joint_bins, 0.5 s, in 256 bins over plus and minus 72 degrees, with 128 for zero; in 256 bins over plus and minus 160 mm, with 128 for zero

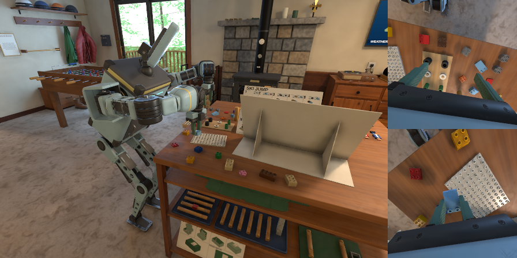R joints 130 22 -92 105 -83 88 -79, 461 -45 78, 0 1 -100, 30 95 1, 31. L joints 139 66 -88 127 106 -100 63, 397 290 146, -1 1 -100, 1 100 1, 110. Torso joints 318. Base. Camera 837 -909 540, -37 82 -43, 91 41 0

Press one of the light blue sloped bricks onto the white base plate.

122 117 127 115 122 127 80 0 128 128 128 128 128 128 128 255 128 128 128 128
